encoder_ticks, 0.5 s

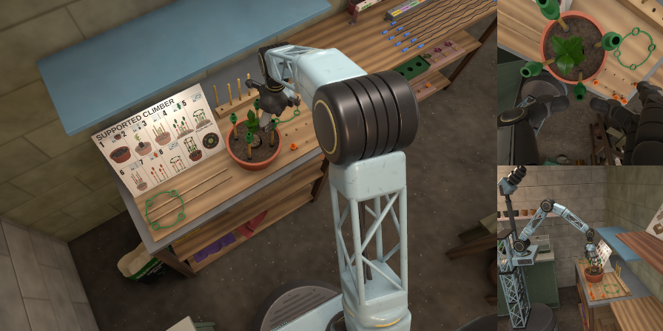R joints 11 35 0 95 -1 51 49, 739 -141 1119, -3 -1 -100, 51 -86 -1, 33, tips 0 -30 158, 30 105 171, 0 26 160, -30 106 170. Torso joints 639. Base. Camera 209 182 2051, 40 -16 -90, -44 -90 -3
2176,2449,2046,3130,2037,2633,2602,33,0,-30,158,30,105,171,0,26,160,-30,106,170,639,0,0,2048

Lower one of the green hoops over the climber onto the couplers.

2101,2379,2033,3216,2059,2607,2797,40,0,-33,158,30,124,158,0,31,160,-30,123,158,638,0,0,2048
